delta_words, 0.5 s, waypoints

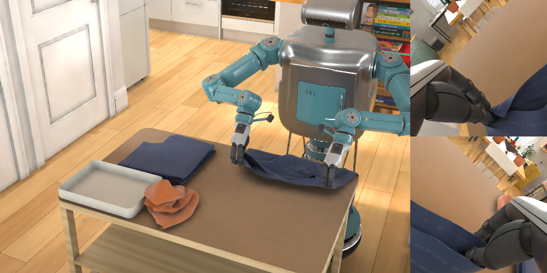R 121 968 1620, -4 100 -8, -43 -9 -90, 0, tips 14 40 125, 21 51 126, 4 51 125. L 413 967 1482, -3 100 -8, 43 9 90, 0, tips 15 -44 126, 22 -58 126, 4 -54 126. Base. Camera 1829, 0 47 88, 100 0 0

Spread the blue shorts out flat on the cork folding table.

R right 0t503516494i499489496m500495498 L right 0 tipaway 0t501483494i499510496m501506497 B500500500
